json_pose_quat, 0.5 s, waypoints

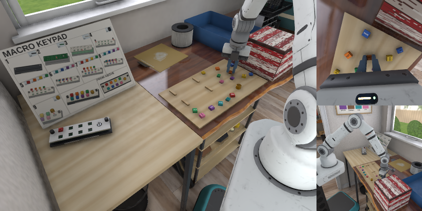R 306 -485 28, 0 -1 -100, -99 -12 0, 15. Base. Camera 202 366 577, 37 -61 -70, -87 -49 -4
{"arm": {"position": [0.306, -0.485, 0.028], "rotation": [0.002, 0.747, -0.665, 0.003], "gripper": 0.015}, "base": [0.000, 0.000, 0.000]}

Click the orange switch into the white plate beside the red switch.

{"arm": {"position": [0.313, -0.474, 0.056], "rotation": [0.002, 0.753, -0.659, 0.003], "gripper": 0.000}}
